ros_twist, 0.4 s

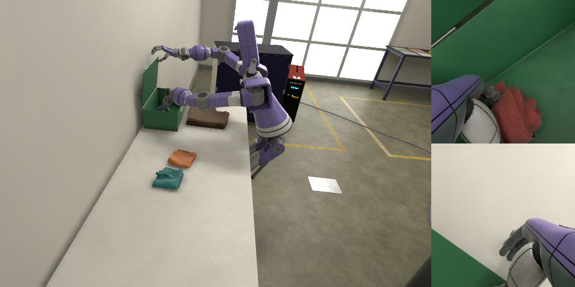R 765 -282 409, 78 28 -56, 52 19 83, 50, tips 15 14 124, 21 79 125, 4 79 125, -12 80 122. L 654 -20 47, -24 0 -97, -97 0 24, 96, tips 15 12 123, 21 -105 124, 4 -106 126, -13 -107 121. Base. Camera 290 1693 991, -1 -84 -54, -100 -5 9

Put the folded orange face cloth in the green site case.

right_twist: {linear: {x: 0.000, y: 0.000, z: 0.000}, angular: {x: 0.00, y: 0.00, z: 0.00}}
right_gripper: {position: 0.050}
right_thumb: {thumb_x: 0.000, thumb_y: 0.000, thumb_z: 0.000}
right_index: {index_x: 0.000, index_y: 0.000, index_z: 0.000}
right_middle: {middle_x: 0.000, middle_y: 0.000, middle_z: 0.000}
right_ring: {ring_x: 0.000, ring_y: 0.000, ring_z: 0.000}
left_twist: {linear: {x: 0.003, y: 0.002, z: 0.020}, angular: {x: -0.01, y: -0.04, z: 0.00}}
left_gripper: {position: 0.096}
left_thumb: {thumb_x: 0.000, thumb_y: 0.000, thumb_z: 0.000}
left_index: {index_x: 0.000, index_y: 0.000, index_z: 0.000}
left_middle: {middle_x: 0.000, middle_y: 0.000, middle_z: 0.000}
left_ring: {ring_x: 0.000, ring_y: 0.000, ring_z: 0.000}
cmd_vel: {linear: {x: 0.000, y: 0.000}, angular: {z: 0.000}}
